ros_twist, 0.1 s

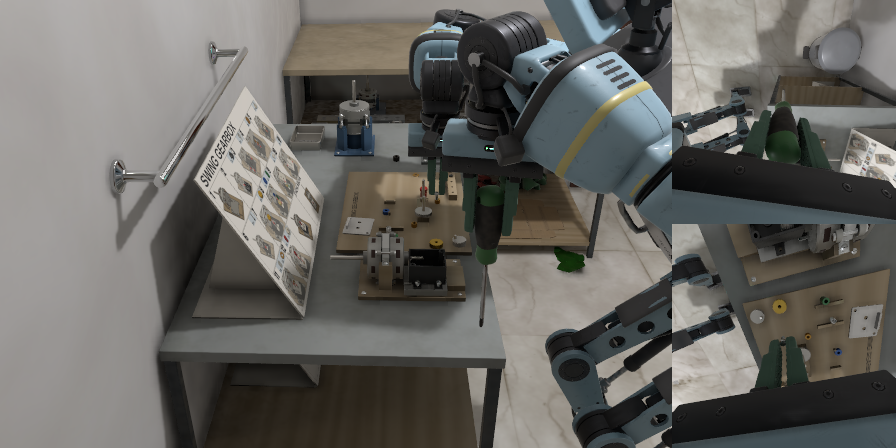R 443 -85 123, 0 0 -100, 100 -7 0, 8. L 437 347 301, -1 1 -100, 96 -26 -1, 33. Base. Camera 596 1053 721, 3 -86 -51, -100 -2 -3

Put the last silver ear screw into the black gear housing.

right_twist: {linear: {x: 0.057, y: 0.217, z: 0.002}, angular: {x: -0.02, y: 0.02, z: 0.04}}
right_gripper: {position: 0.000}
left_twist: {linear: {x: 0.000, y: 0.000, z: 0.000}, angular: {x: 0.00, y: 0.00, z: 0.00}}
left_gripper: {position: 0.000}
cmd_vel: {linear: {x: 0.000, y: 0.000}, angular: {z: 0.00}}
